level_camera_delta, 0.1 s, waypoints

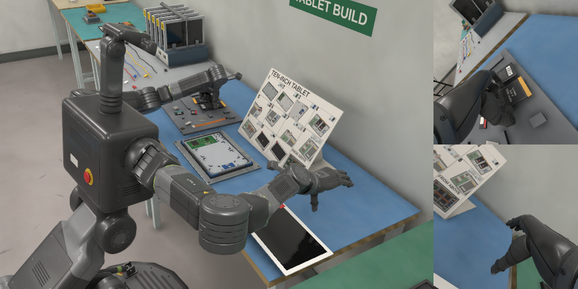R 332 773 923, 37 91 20, 72 -42 55, 96, tips 15 -12 123, 21 106 124, 4 106 125, -13 107 122, -28 104 102. L -14 859 1635, 0 100 0, 36 0 -93, 29, tips 17 -16 107, 16 -78 108, 6 -44 66, -10 -41 59, -21 -41 53. Base. Camera 878, 0 55 84, 100 -1 0

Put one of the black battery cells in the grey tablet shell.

R500500499t500500500 L500495500500501499485t500496499i501504499m500500501r500500500l500500500 B500500500
